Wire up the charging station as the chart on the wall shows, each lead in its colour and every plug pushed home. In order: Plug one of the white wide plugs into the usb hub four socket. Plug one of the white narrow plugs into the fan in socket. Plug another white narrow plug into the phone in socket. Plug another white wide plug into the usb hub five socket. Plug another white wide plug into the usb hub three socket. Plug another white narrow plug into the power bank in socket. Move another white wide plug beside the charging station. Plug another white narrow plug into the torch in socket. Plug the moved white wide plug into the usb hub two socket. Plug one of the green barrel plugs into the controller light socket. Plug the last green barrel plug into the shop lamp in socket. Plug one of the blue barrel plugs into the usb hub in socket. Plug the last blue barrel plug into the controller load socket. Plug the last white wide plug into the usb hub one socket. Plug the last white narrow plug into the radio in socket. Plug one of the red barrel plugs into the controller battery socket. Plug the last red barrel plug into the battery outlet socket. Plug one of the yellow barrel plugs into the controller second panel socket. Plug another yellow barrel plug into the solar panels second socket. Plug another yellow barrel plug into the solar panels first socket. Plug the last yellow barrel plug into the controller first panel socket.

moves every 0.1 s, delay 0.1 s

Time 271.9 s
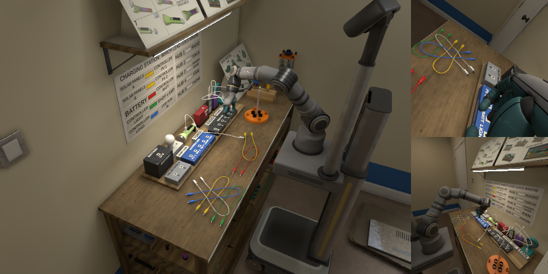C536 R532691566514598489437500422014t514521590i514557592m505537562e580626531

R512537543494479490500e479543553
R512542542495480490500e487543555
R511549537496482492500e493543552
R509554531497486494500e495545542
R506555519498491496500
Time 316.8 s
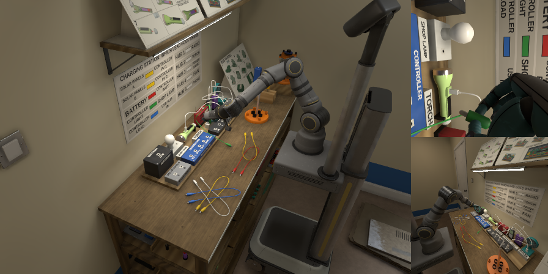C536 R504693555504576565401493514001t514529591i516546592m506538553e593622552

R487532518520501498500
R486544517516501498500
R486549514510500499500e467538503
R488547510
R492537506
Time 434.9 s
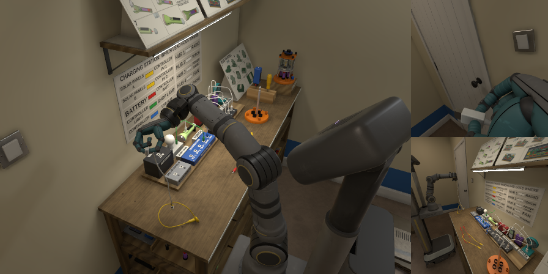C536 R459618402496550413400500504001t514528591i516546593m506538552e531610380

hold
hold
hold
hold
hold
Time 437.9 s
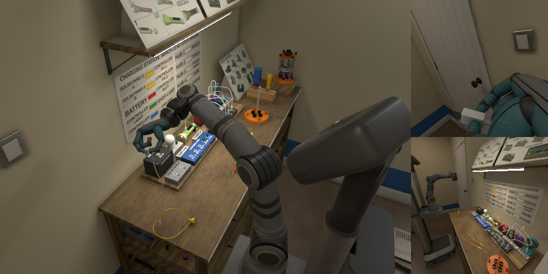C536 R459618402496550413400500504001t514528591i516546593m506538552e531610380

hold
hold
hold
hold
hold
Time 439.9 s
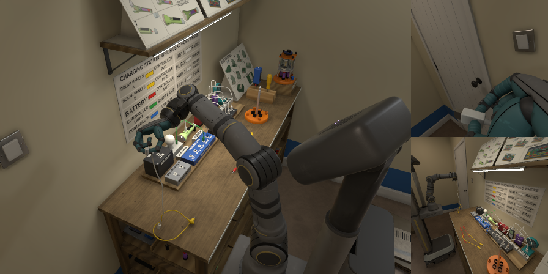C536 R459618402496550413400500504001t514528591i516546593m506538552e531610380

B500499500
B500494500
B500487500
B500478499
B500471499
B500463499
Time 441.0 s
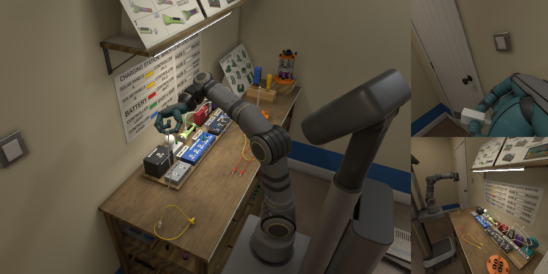C536 R471618427496550413400500505001t514528591i516546593m506538552e543610405

B499430498
B500428498
B500426498
B500424498
B500423498
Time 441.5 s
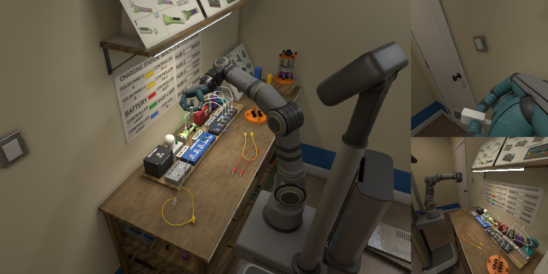C536 R488618459495550413400500506001t514528591i516546593m506538552e560610437

B500424498
B500425498
B500427499
B500430499
B499434498
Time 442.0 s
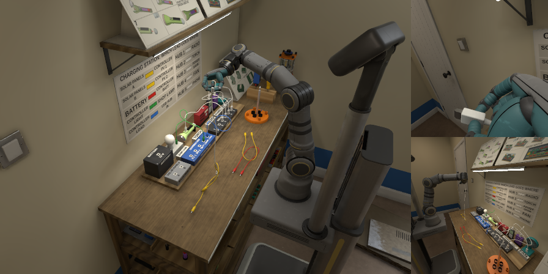C536 R507618494495550413400500506001t514528591i516546593m506538552e578610471

B499438498
B500443498
B500448499
B500454499
B500461499
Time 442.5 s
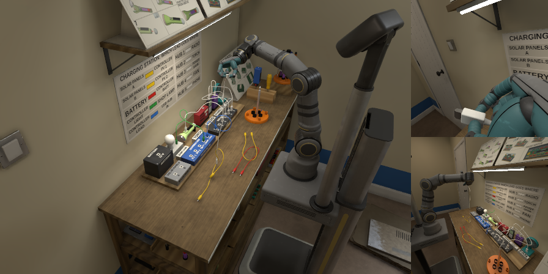C536 R522618523494550413400500507001t514528591i516546593m506538552e593610498

B500469499
B500477500
B500484500
hold
hold
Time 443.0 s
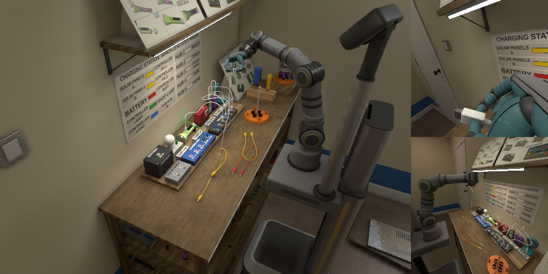C536 R529618536494550413400500507001t514528591i516546593m506538552e600610512

hold
hold
hold
hold
hold
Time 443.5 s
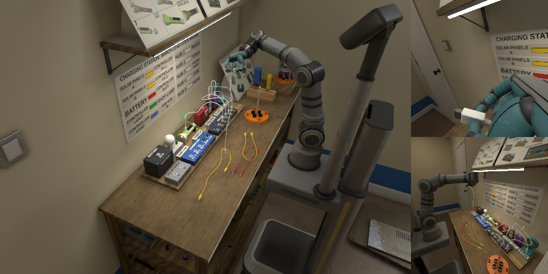C536 R529618536494550413400500507001t514528591i516546593m506538552e601610512

hold
hold
hold
hold
hold
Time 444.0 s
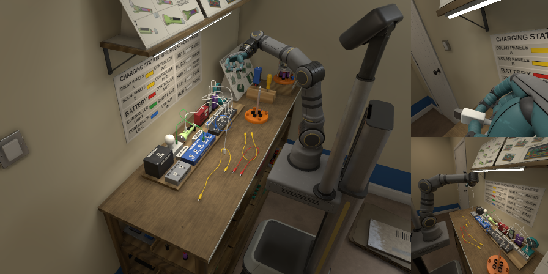C536 R529618536494550413400500507001t514528591i516546593m506538552e601610512

hold
hold
R497511499500502501500
R494523497500505501500
R490540493500508502500
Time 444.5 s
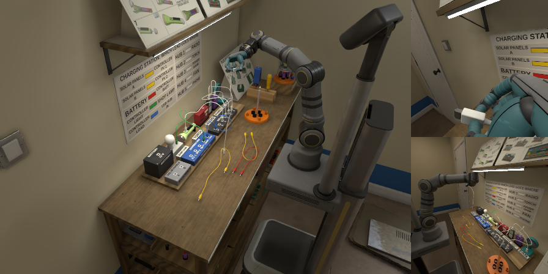C536 R529619536494550413400500507001t514528591i516546593m506538552e601610512

R487551491501510502500
R486559490502511503500
R486562491503511502500
R488562497506512501500
R491560503511511500500
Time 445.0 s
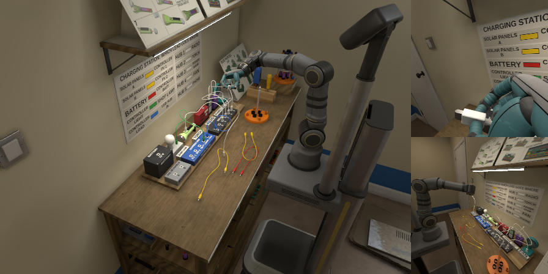C536 R523639532480550416402496521001t512529591i516546593m506538552e609609509

R496552512516509498500
R500543519519507496500
R503534524521506494500
R504530526522505493500
R505527526522504493500
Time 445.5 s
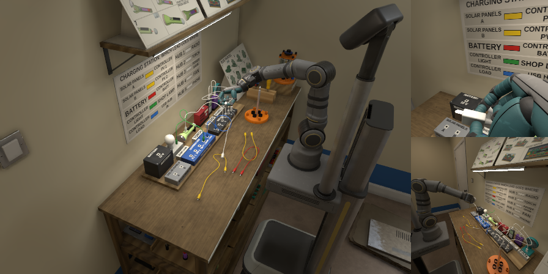C536 R521661537472567431405494532001t512529591i516546593m506538552e610609509

R506526526522503493500
R506526526522504493500
R506527526522504493500
R506527526521504492500
R505527526521504492500
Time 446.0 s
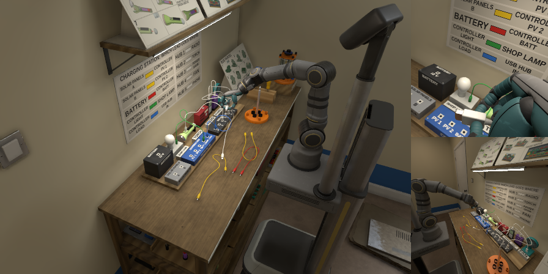C536 R524673549477587457407493535001t512529591i516546593m506538552e610609509

R505526526521504492500
R505526526522504492500
R505525526522504492500
R504524526521504492500
R503523527521504492500
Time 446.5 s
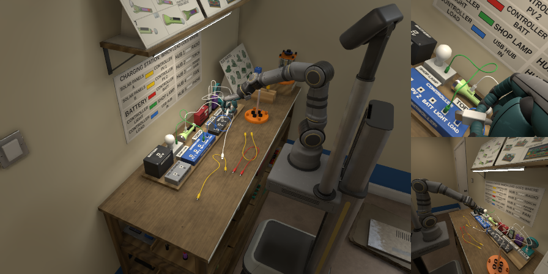C536 R527685561486598486408492538001t512529591i516546593m506538552e608609509

R502521527521503492500t506523484i506477477
R501520527521503492500
R501519527521503492500
R501519528521504492500
R501519528521504491500
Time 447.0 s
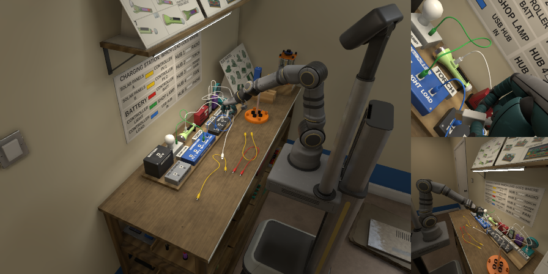C536 R528694573498599517409492540001t512529591i516545593m506538552e602610510

R500519528521504491500
R500518528521503491500
R500518528521503492500
R501518529521503492500e460518493
R501519529521504492500e457522493
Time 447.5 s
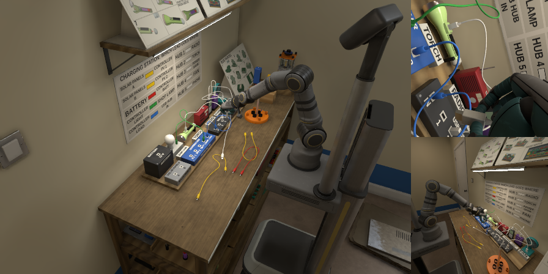C536 R529702585512589545410491542001t512529591i516546593m506538552e588614508

R499519529521504491500e455527492
R496522530521504491500t507524484e450535492
R491525531520503491500
R483526528515502493500
R477525523
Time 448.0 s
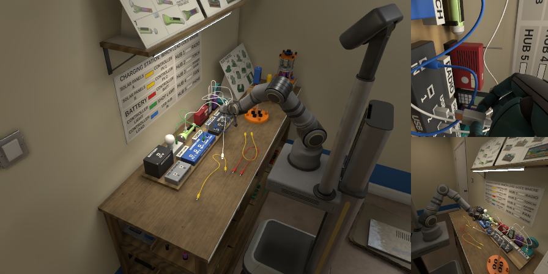C536 R528710598525569567411490544001t512529591i516546593m506538552e569626505

R477520517504501499500
R481515512t506526481i506476478
R488509506
hold
hold
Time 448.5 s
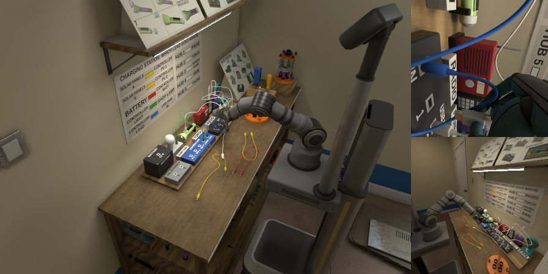C536 R520717606529563572411490544001t512529591i516546593m506538552e557640506

R500500501
hold
hold
R500505499501500502500
R501511497502501504500
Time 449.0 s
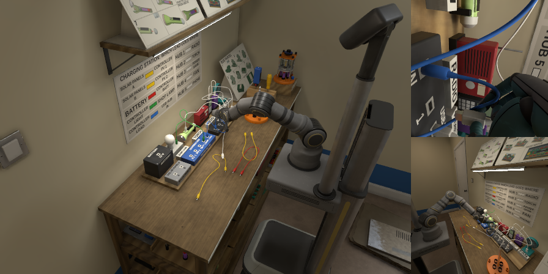C536 R520718606528563572411489544001t512529591i516546594m506538552e557641506

R501516496502501505500
R502517497502501504500
R501515499
R501510501
R500505501
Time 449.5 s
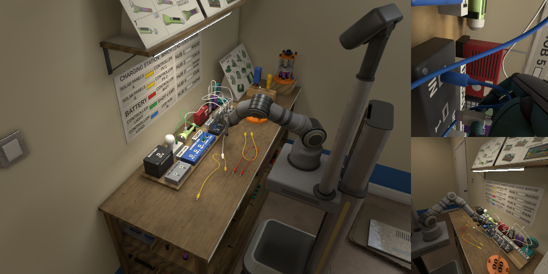C536 R520723605526562574412484545001t512529591i516546594m506538552e555643507

R500502501
hold
hold
hold
R500501501502501501500
R500503502503502502500
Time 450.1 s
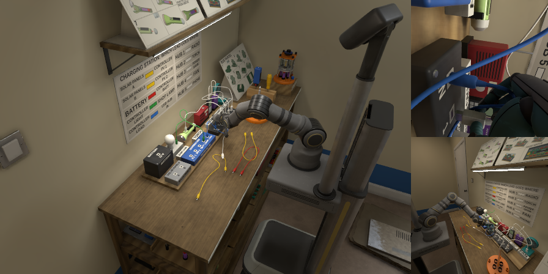C536 R520725605526562574412483545001t512529591i516546594m506538552e555644507

R500504503
R500503503
R500502504
R500502503
R500503503
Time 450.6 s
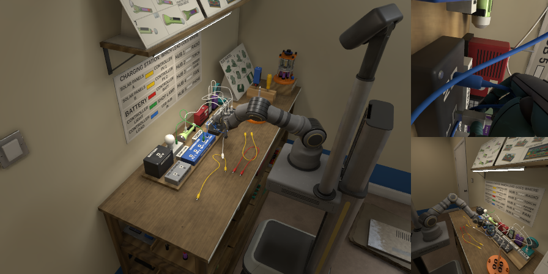C536 R520726606526561575413481546001t512529591i516546594m506538552e554647507

R500503501
R500504500
hold
R500504500
hold
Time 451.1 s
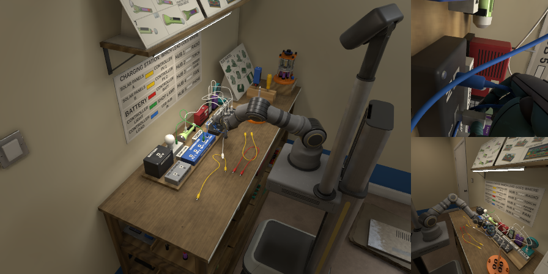C536 R520726606526561575413481546001t512529591i516546594m506538552e553647508

hold
R500504500
R500505500
R500507500
R501508500
R501508500
R501508500
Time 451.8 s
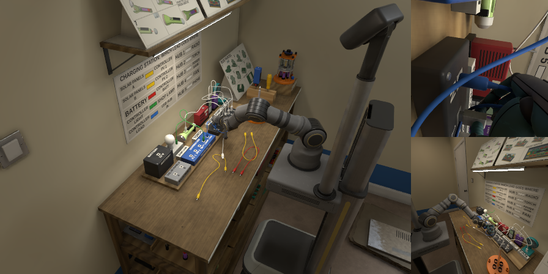C536 R520727606526561575413480546000t511529591i515546594m506538552e553648508

hold
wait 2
R501508500
R501509499
R501511499
R501511499
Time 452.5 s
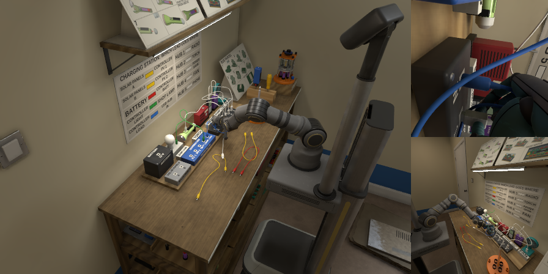C536 R520728606526561575413480546000t510529591i515546594m506538552e553648508

hold
hold
R501505499
R501503500
R500501500
R500499500
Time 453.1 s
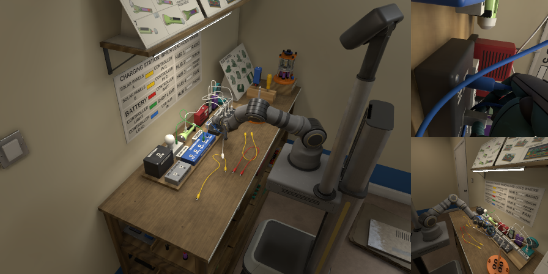C536 R520729606525561575413480546000t510529591i515546594m506538552e553648508

R500498500
R500497500
hold
hold
hold
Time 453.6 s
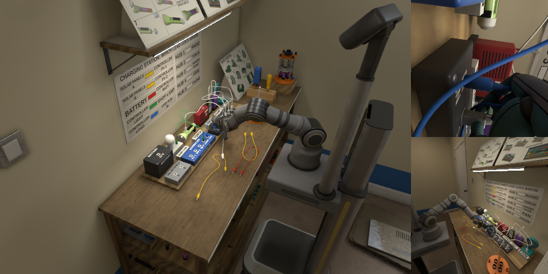C536 R520728606526561575413481546000t511529591i516546594m506538552e553648508

hold
hold
hold
hold
hold
hold
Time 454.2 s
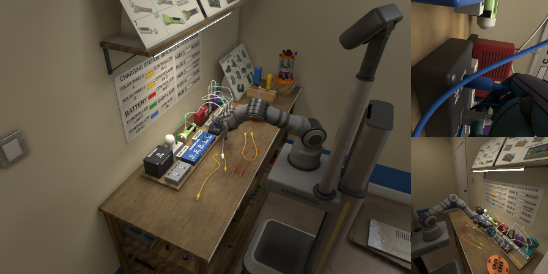C536 R520728606526561575413481546000t512529591i516545594m506538552e553648507

hold
hold
hold
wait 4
R501501500i506476478
R501502500t506522485i505480482m500499501
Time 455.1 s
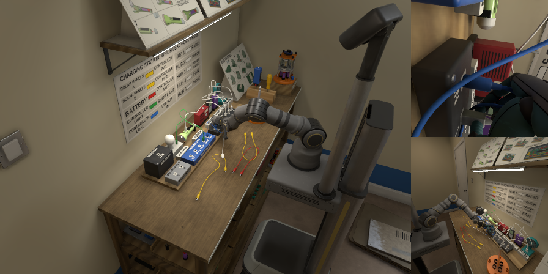C536 R520728606526561575413481546000t512529591i516545594m506538552e553648507

R501503500t504510495i502494492m500499505
R500502500t503496500i499509497m500499507
R499498497t502491500i498513498m500501506
R498492494t502489500i496513499m500500507
R497481490499499499500i498508500
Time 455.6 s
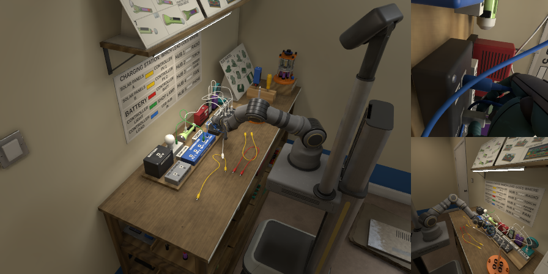C536 R520728605526561575413481546009t514525591i515554591m506537559e553648507

R496469487497499498500t500498500i499502500
R496455488494499497500
R497445491490500495500
R499439494487499495500i500499500
R501438494485499496500i500499500
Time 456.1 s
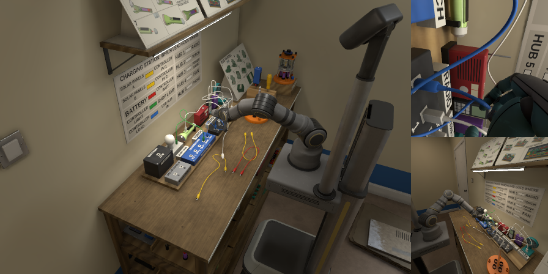C536 R518712601528565570412488546015t514520591i514559591m506537563e558639501

R507444493482499499500e514485481
R513453491481499501500e517481491
R519466490479500505500
R523478490479500507500
R525486490480500509500
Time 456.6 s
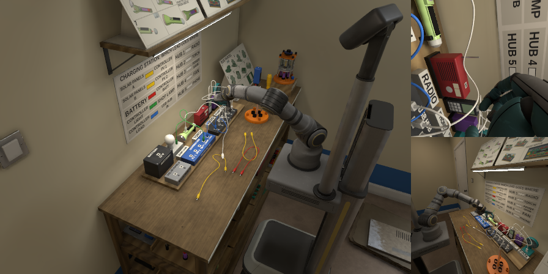C536 R522692596526582551411499546014t514521591i514558591m506537563e565630494

R526490489480500509500
R526492489480500510500
R527492489480500510500
R526492489480500510500
R526492489480500510500
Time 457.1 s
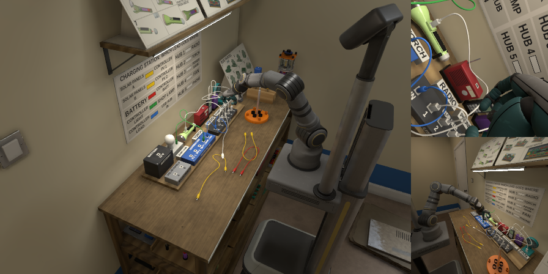C536 R533688590513596526411499546014t514521591i514558591m506537563e579618500

R524492489481500509500
R523492490482500509500e521492511
R520493492484500507500e516494508
R516495493487500506500e512496507
R510497496
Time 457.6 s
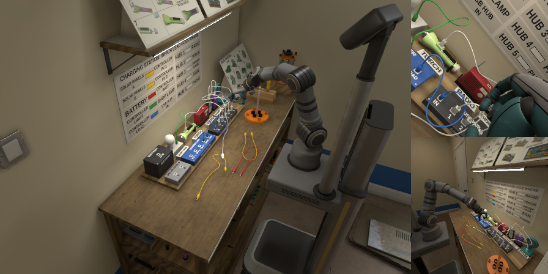C536 R542685585500600501411500546014t514521591i514558591m506537563e590613506

hold
hold
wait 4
R499500501
hold
hold
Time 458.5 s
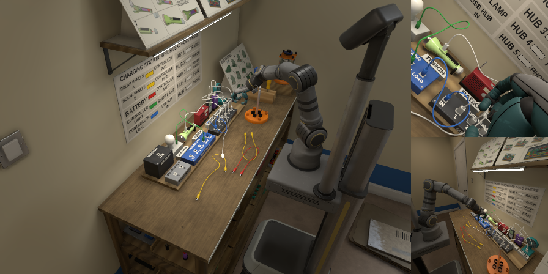C536 R544685584498600496411500546014t514521591i514558591m506537563e592612507

R500501501
hold
hold
hold
R497502497497498501500t500501500i500499500m500500499
R494504493493496503500t501505499i501495499m500500498
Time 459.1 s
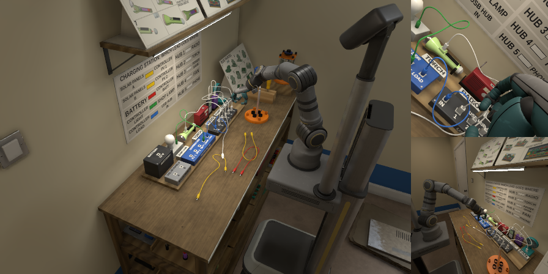C536 R544685584498600496411500546014t514521591i514558591m506537563e592612507

R491507488489493505500t500502500i500498500m500500499
R488509485486491507500t501506498i501495498m500500498
R487510482484490507500t500498501i500502501m500500501
R486511481483490507500
R486512481482490506500t499497501
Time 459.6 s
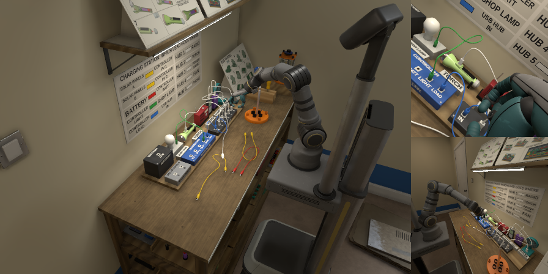C536 R539688578492597478407500536009t515524590i515555591m506537561e588614511

R486513481482489506500
R486516481482489505500
R486518481482489505500
R486521481482490504500
R486523481481490503500
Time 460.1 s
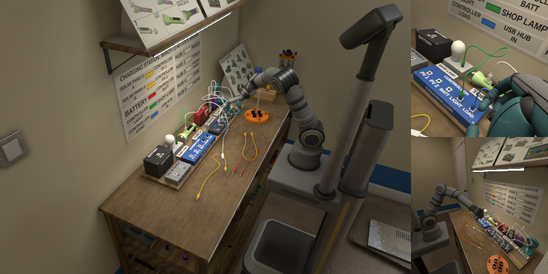C536 R533695569490588453402500521012t514522591i515557592m506537562e579620518

R486525481481490503500
R485527480481489502500
R485530480482489502500e477533521
R486533481482490501500e478536520
R488542483484491501500e479540521
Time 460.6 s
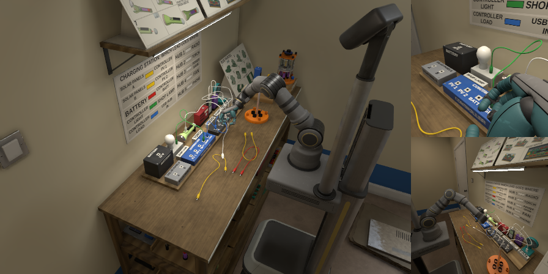C536 R527705560496571430400500505012t514522591i515557592m506537562e570631528

R490549486487493500500e482542521
R493550491492495500500e485539518
R497547495496498500500e489534514
R499537498
R500528500
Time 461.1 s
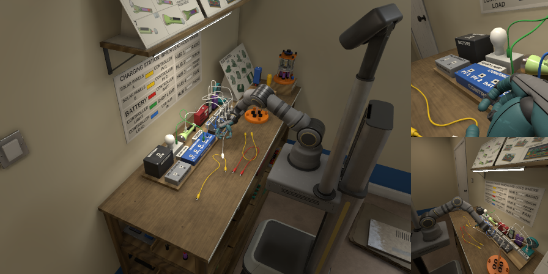C536 R524724555503560420400500497012t514522591i515557592m506537562e563647536

R500516500
hold
hold
hold
hold
R500500501
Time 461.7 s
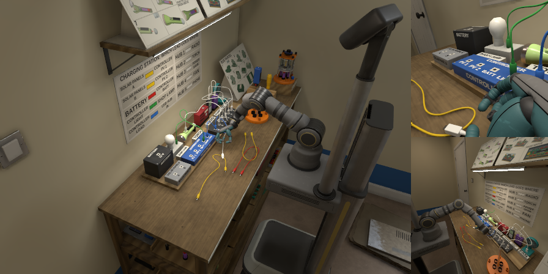C536 R524730555502560420400500497012t514522591i515557592m506537562e562652538

R500501499
R499505492500502500500
R498510483500504500500
R497516474500506500500
R497521470500507500500
R498524475500506500500
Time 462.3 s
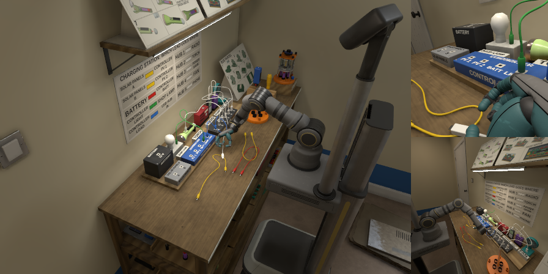C536 R523734549499560420400500502012t514522591i515557592m506537562e561651536

R499524483
R500519492
R500513497
hold
hold
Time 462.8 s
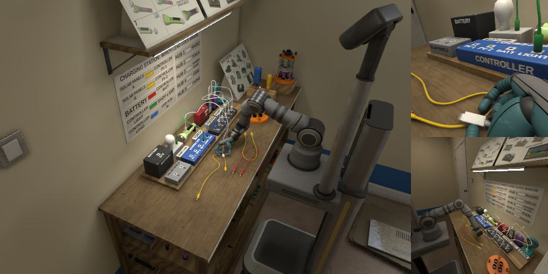C536 R522742543495560420400500506012t514522591i515557592m506537562e559653534

hold
hold
R500495501m499499500e499497496
R500489503t501500500e500495496
R501480509500499500500
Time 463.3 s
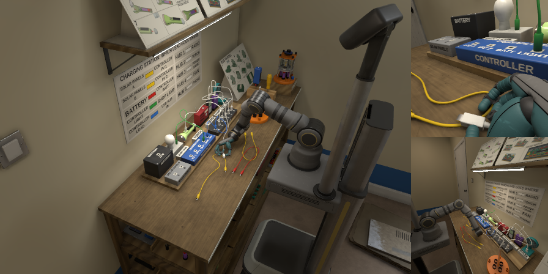C536 R522742543495560420400500506012t514522591i515557592m505537562e559654534

R502475517500497500500
R503474524500495500500m500501500
R503478527500494500500
R503483524499494500500
R502488519499495500500
